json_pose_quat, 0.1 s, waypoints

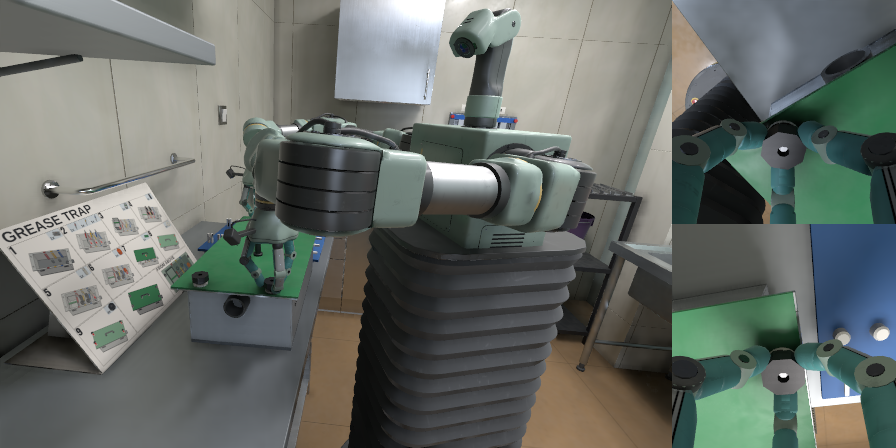R 454 -414 173, 0 0 -100, -82 -57 0, 23, tips 0 -19 145, 17 7 146, -17 11 146. L 436 30 173, 0 1 -100, 95 -32 -1, 24, tips 0 20 146, 17 -12 147, -17 -11 146. Base. Camera 469 618 492, -24 -92 -32, -97 23 7
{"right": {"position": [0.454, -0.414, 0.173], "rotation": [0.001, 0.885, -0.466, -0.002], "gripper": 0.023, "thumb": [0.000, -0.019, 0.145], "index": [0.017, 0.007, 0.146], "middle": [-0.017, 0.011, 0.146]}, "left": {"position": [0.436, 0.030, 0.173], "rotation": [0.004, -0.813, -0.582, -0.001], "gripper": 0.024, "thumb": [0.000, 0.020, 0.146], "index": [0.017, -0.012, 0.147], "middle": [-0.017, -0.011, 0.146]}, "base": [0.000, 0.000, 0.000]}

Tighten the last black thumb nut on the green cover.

{"right": {"position": [0.453, -0.413, 0.174], "rotation": [-0.001, 0.609, -0.793, -0.003], "gripper": 0.009, "thumb": [0.000, 0.000, 0.134], "index": [-0.012, -0.004, 0.127], "middle": [0.009, -0.007, 0.127]}, "left": {"position": [0.436, 0.030, 0.174], "rotation": [0.001, -0.986, -0.167, 0.001], "gripper": 0.010, "thumb": [0.000, -0.001, 0.136], "index": [-0.008, 0.008, 0.129], "middle": [0.007, 0.004, 0.130]}}
